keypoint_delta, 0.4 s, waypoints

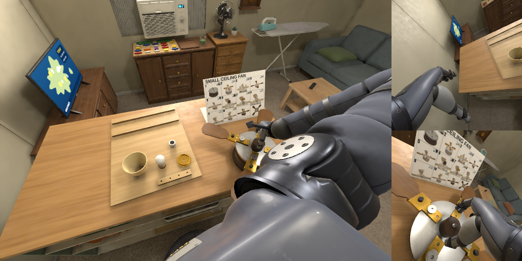R 303 581 431, -1 100 0, 25 0 97, 80, tips 15 0 124, 23 95 126, 6 94 126, -10 41 66, -21 40 59. L -465 278 -37, 0 100 0, 64 0 -77, 96, tips 15 12 123, 21 -106 124, 4 -106 125, -13 -107 122, -28 -104 102. Base. Head -40 50. Camera 762, 0 77 64, 100 0 0

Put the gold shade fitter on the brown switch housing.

R462493503561501498439500500t500500500i500500500m500500500r500500499l499500500 L500500500 B500500500 E500500
